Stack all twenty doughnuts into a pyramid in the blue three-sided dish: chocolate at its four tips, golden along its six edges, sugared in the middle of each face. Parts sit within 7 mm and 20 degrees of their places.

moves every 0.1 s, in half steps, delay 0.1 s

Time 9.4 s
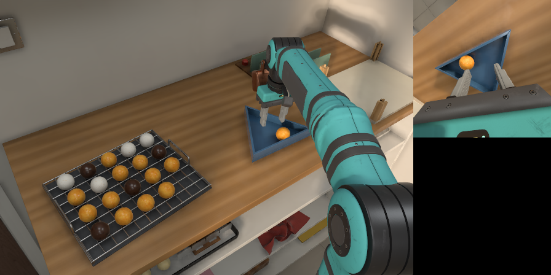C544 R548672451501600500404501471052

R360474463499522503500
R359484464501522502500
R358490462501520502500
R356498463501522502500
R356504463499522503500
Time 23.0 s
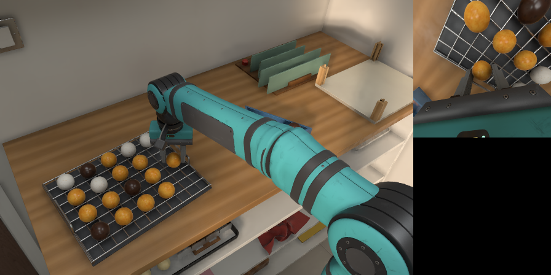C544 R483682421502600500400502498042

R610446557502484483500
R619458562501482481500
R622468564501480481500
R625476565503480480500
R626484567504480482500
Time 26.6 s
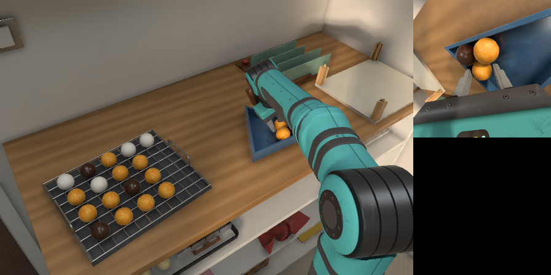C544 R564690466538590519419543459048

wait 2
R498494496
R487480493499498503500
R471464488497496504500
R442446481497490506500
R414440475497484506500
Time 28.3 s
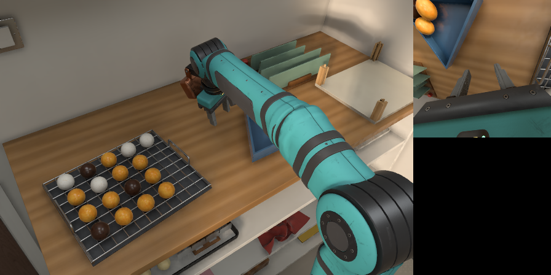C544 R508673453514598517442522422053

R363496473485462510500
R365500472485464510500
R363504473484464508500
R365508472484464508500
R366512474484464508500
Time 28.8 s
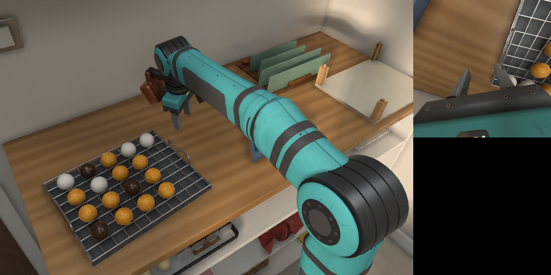C544 R480673448505599509463510408053

R373518474483464507500
R394522479485470506500
R419524484488476504500
R451522488493486504500
R474518493
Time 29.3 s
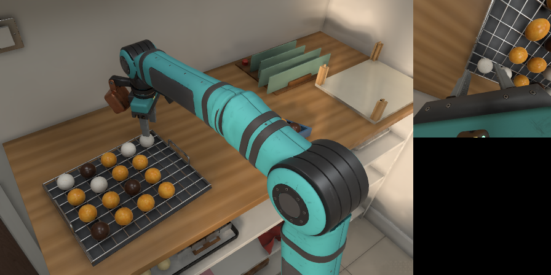C544 R459677444501600501483501401053

hold
hold
hold
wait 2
R502502499
R502522499
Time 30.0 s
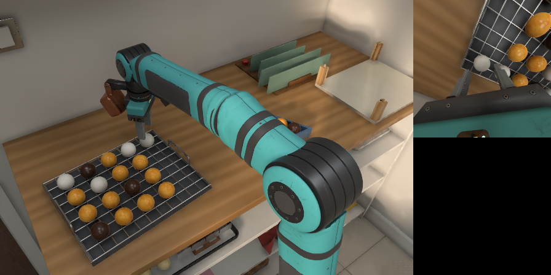C544 R458679444500600500483500401053

R502542499500498500500
R504554498
R502550499
R504536498
R502522499
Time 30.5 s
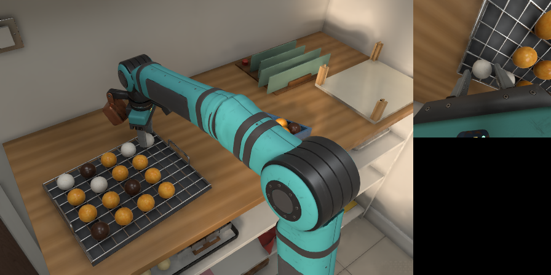C544 R458689444500600500484500401053

hold
R502502499500500500488
hold
hold
hold
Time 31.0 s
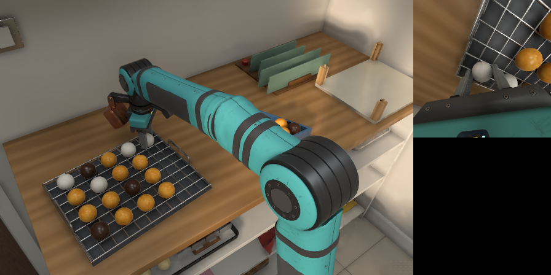C544 R458690444500600500484500401042

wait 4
R502494499
R508476498
R521454500
R548434506
R579426512
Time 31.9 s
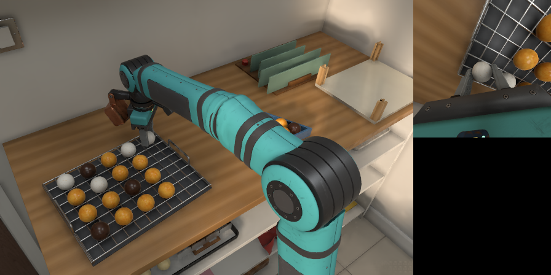C544 R461685444500600500484500401042

R607434518500498500500
R624446520500496500500
R633458520500496500500
R636468521500496500500
R638476522500496500500
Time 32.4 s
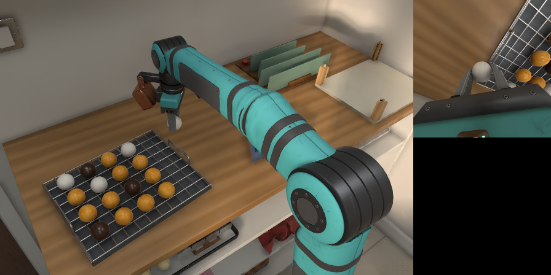C544 R485674448499600500486500401042

R641482523501496497500
R641488523501496497500
R641492523501496497500
R640498521500496500500
R640500521502496499500
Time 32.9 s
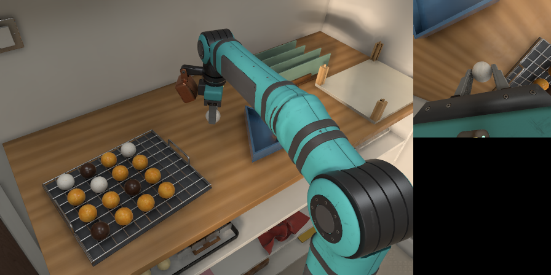C544 R514671453499600499490499401042

R640504521501496497500
R639508524501494497500
R638514522
R633520520
R613524517501498497500
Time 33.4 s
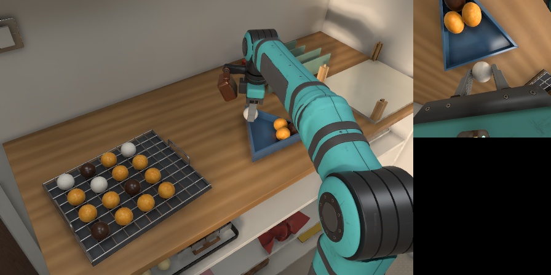C544 R543674458499600500493500400042

R586526513501496497500
R554524508
R529518503
R512510501
hold
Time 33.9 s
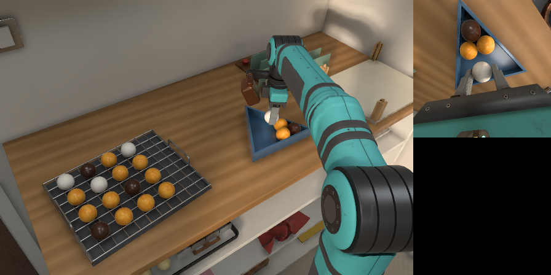C544 R555678460500600500494500400042

hold
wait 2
R500502496
R500518496
R498536496
R499550498
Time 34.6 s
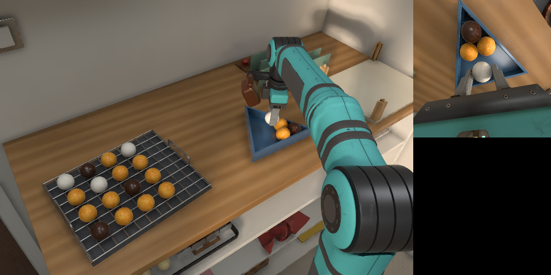C544 R555680460500600500494500400042

R499554498
R499544498
R500530496
R498516496
R498508496
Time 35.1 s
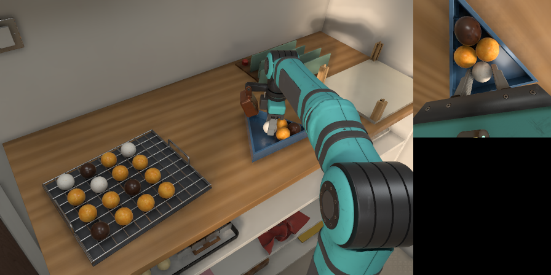C544 R555690460500600500494500400042

R499502498
R499500498500502500511
hold
hold
hold
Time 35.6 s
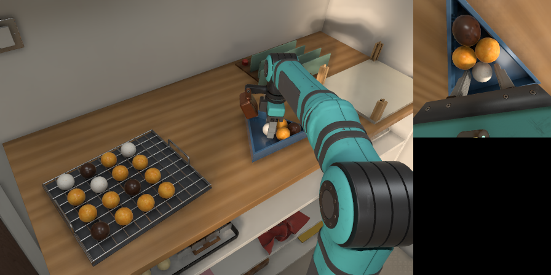C544 R555691460500600500493500400053

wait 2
R500492496
R496472493500498500500
R486450487
R464426470500500500500
R440416450502502499500
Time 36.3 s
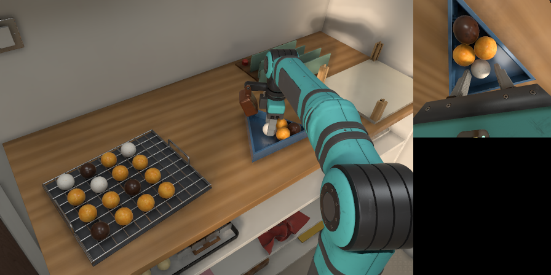C544 R553685458500600500494500400053

R418422430500504500500
R404436417500506500500
R396454410500506500500
R391466409500506500500
R390476407501506502500
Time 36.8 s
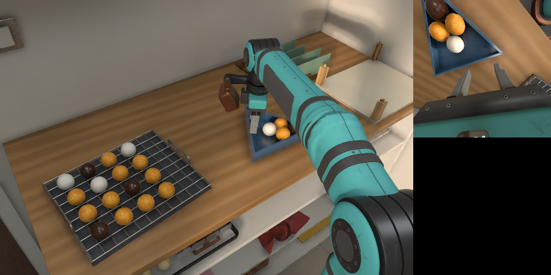C544 R533672442501600500490501400053

R390484407499508503500
R389490405
R387496406498506501500
R387500406498506501500
R387504406499508503500
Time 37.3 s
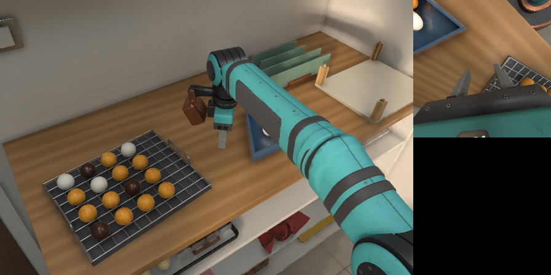C544 R510670423501600500486501401053

R389508405499508503500
R389512405
R390518407498506501500
R394526411498506501500
R409530422499506503500
